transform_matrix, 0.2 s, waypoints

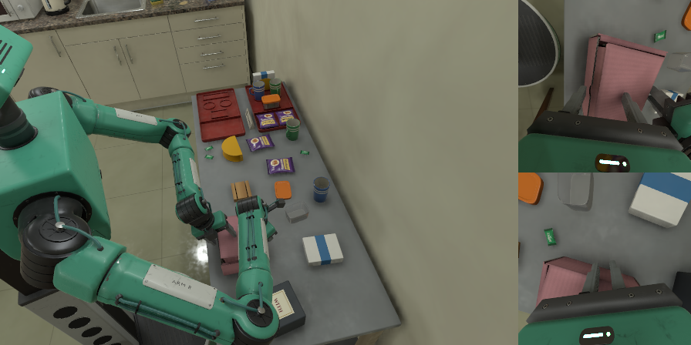R 556 -151 70, 26 5 -96, 20 -98 0, 20. L 413 -102 92, 33 -6 -94, 91 -24 34, 68. Base. Camera 308 -707 1045, 27 63 -73, 90 -44 -5
right matrix: 0.944 0.204 0.259 0.556 0.197 -0.979 0.053 -0.151 0.264 0.001 -0.964 0.070; gripper: 0.020
left matrix: 0.242 0.911 0.333 0.413 0.970 -0.236 -0.057 -0.102 0.027 0.337 -0.941 0.092; gripper: 0.068
base: 0.000 0.000 0.000

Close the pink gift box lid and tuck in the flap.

right matrix: 0.944 0.203 0.261 0.560 0.197 -0.979 0.052 -0.165 0.266 0.002 -0.964 0.100
left matrix: 0.242 0.913 0.330 0.407 0.970 -0.237 -0.055 -0.100 0.028 0.333 -0.943 0.072
